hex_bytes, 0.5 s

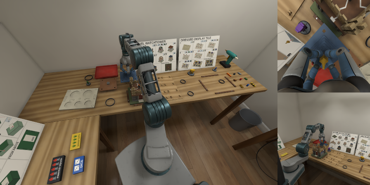R -90 581 725, 0 100 -1, -99 0 -17, 16, tips 0 -17 157, 18 0 156, 0 19 157, -18 0 157. Base. Camera 706, 0 76 65, 100 0 0

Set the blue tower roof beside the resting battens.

7FE800A65800800800FDE800800800800800800800800800800800800800800800
